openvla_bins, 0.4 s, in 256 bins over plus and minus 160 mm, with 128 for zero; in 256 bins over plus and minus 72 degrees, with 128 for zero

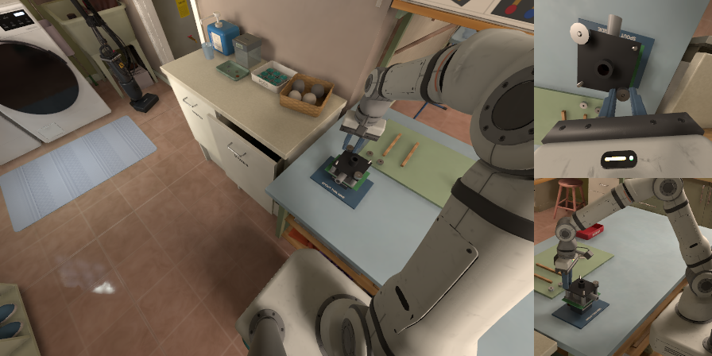R 281 -104 648, 0 53 85, -90 -36 23, 24. Base. Camera 626, 0 -53 -85

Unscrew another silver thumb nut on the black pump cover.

128 128 129 128 127 127 78 128 128 128
